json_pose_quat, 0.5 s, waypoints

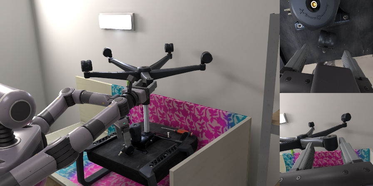R 592 232 672, 53 83 17, 85 -53 -1, 60. L 463 386 344, 12 7 -99, 48 -88 0, 84. Camera 562 -1002 1027, 0 95 -30, 100 -1 -5
{"right": {"position": [0.592, 0.232, 0.672], "rotation": [0.372, -0.565, -0.309, -0.668], "gripper": 0.060}, "left": {"position": [0.463, 0.386, 0.344], "rotation": [0.019, -0.966, -0.248, -0.066], "gripper": 0.084}}

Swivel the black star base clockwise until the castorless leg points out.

{"right": {"position": [0.518, 0.243, 0.674], "rotation": [0.394, -0.555, -0.327, -0.656]}, "left": {"position": [0.463, 0.385, 0.345]}}
